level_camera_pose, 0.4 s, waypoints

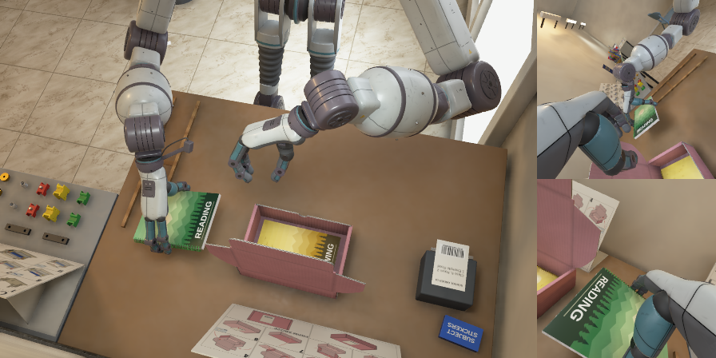R -339 1189 471, 17 98 -5, -25 0 -97, 119, tips 21 -27 144, 30 144 145, 6 143 148. L -96 972 486, -15 92 -35, 98 10 -15, 38, tips 22 -29 153, 30 -87 155, 6 -87 154. Base. Camera 2087, -8 90 43, 100 8 0
R415797368517598495475500403119t500500500i500500500m500500500 L476743372485592465598510485038t500500500i500500500m500500500 B500500500

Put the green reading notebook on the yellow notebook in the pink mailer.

R423788373546588488474500403119t499515505i499487505m500488503 L471732378482591463597510479038m500499500
